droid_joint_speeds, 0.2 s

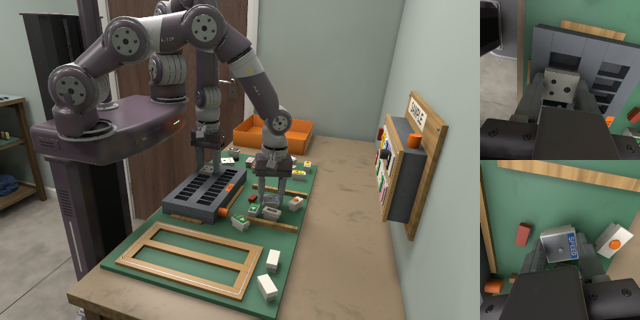R joints -24 50 17 79 0 34 -85, 481 -2 44, 0 -1 -100, 94 33 -1, 44. L joints -32 20 33 127 1 0 121, 261 65 68, 0 0 -100, 100 0 0, 44. Torso joints 722. Base. Camera 630 -747 481, -28 87 -40, 95 32 3

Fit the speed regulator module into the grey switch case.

[0.00, -0.01, 0.00, 0.01, 0.00, -0.01, 0.00, 0.64, 0.00, 0.01, -0.01, 0.01, -0.02, -0.01, 0.03, 0.64, 0.001, 0.000, 0.000, 0.00]
